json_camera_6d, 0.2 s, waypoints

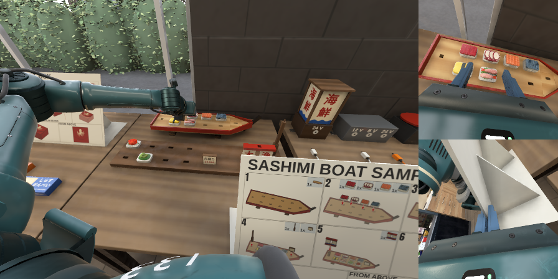R 446 188 260, -88 45 14, 8 -15 99, 3. L -100 -115 669, 8 1 100, 99 6 -8, 66. Base. Head 20 40. Camera 1217, 0 -77 -64
{"right": {"position": [0.446, 0.188, 0.260], "rotation": [-0.466, -0.880, -0.095, 0.083, -0.150, 0.985], "gripper": 0.003}, "left": {"position": [-0.100, -0.115, 0.669], "rotation": [0.065, -0.998, 0.002, 0.995, 0.064, -0.081], "gripper": 0.066}, "base": [0.000, 0.000, 0.000], "head": [0.346, 0.691]}

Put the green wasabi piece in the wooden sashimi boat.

{"right": {"position": [0.445, 0.187, 0.259], "rotation": [-0.461, -0.882, -0.096, 0.079, -0.149, 0.986], "gripper": 0.000}, "left": {"position": [-0.131, -0.093, 0.640], "rotation": [0.059, -0.998, 0.028, 0.995, 0.057, -0.076], "gripper": 0.066}, "base": [0.000, 0.000, 0.000], "head": [0.345, 0.690]}
